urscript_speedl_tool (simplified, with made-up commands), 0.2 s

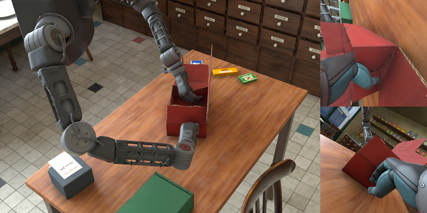R 69 1067 1066, 21 82 54, 11 -56 82, 16, tips 15 31 124, 21 62 125, 4 63 126, -13 63 122. L 116 1094 1331, 72 69 -1, 18 -17 97, 0, tips 18 -40 123, 21 -53 124, 5 -48 123, -11 -48 120. Base. Camera 1914, -3 65 76, 100 5 0

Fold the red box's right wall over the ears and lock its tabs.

right: speedl(in_tool([-0.010, -0.025, -0.066, -0.05, -0.02, 0.00]), a=5)
right: rq_move(174)
right: set_thumb([-0.001, -0.053, 0.004])
right: set_index([0.000, 0.063, 0.000])
right: set_middle([-0.002, 0.067, -0.002])
right: set_ring([0.000, 0.047, 0.000])
left: speedl(in_tool([0.000, 0.000, 0.000, 0.00, 0.00, 0.00]), a=5)
left: rq_move(255)
left: set_thumb([0.000, 0.000, 0.000])
left: set_index([0.000, 0.000, 0.000])
left: set_middle([0.000, 0.000, 0.000])
left: set_ring([0.000, 0.000, 0.000])
set_base([0.000, 0.000, 0.00])
